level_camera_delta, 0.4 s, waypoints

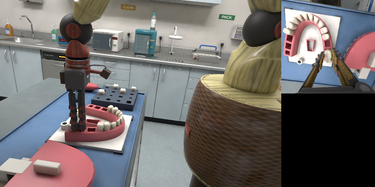R -166 316 498, 0 100 1, 8 1 -100, 27. Base. Camera 404, 4 38 92, 100 -10 0

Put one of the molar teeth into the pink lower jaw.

R501516501499500500511 B500500500
